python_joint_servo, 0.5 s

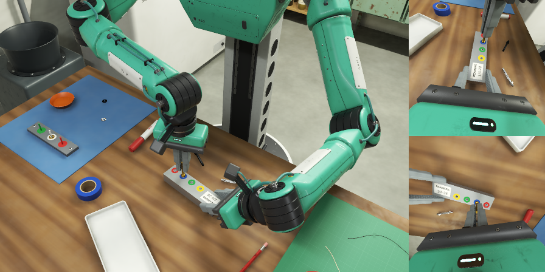R joints 83 -4 -88 67 83 -90 -124, 610 141 60, 0 0 -100, 25 -97 0, 5. L joints 43 33 -28 73 -83 98 -80, 640 238 22, -18 -77 -61, -97 23 0, 40. Torso joints 624. Camera 1120 484 734, -63 -35 -69, -49 87 0
right.servo_j([1.455, -0.066, -1.535, 1.173, 1.444, -1.564, -2.156])
right.gripper.move(0.005)
left.servo_j([0.751, 0.581, -0.481, 1.274, -1.456, 1.713, -1.404])
left.gripper.move(0.040)
torso.move(0.624)

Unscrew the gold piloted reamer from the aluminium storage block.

right.servo_j([1.467, -0.070, -1.555, 1.166, 1.464, -1.553, -2.862])
right.gripper.move(0.025)
left.servo_j([0.751, 0.580, -0.483, 1.272, -1.456, 1.716, -1.409])
left.gripper.move(0.030)
torso.move(0.625)
